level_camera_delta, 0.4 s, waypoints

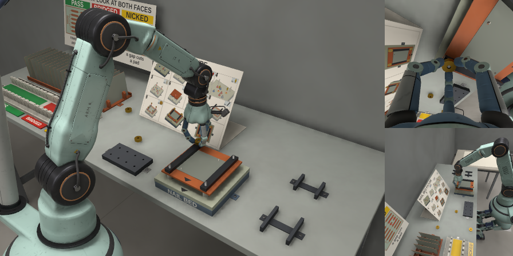R -5 755 1037, 0 100 0, -64 0 -77, 24, tips 0 -19 146, 17 10 146, -18 10 147. Base. Camera 853, -2 56 83, 100 4 0

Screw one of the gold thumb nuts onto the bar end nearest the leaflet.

R501499500500500500519t500490500i508505500m490505499 B500500500
